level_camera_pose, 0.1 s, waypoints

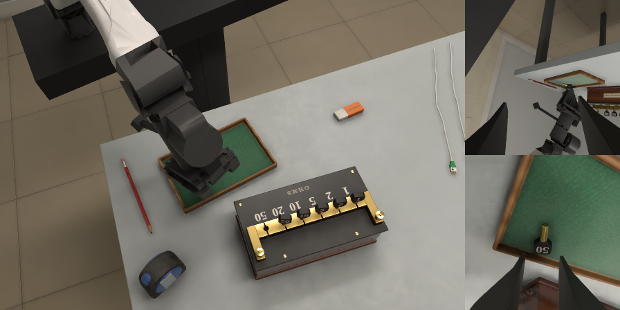R -89 614 298, 29 92 -26, 67 0 74, 36. L 34 494 740, -44 60 -66, 89 22 -40, 75. Camera 648, -4 87 50, 100 5 0
R478654324529592474567500574036 L508624435456560434589522460075

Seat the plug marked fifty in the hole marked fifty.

R477657324529592474567500574031
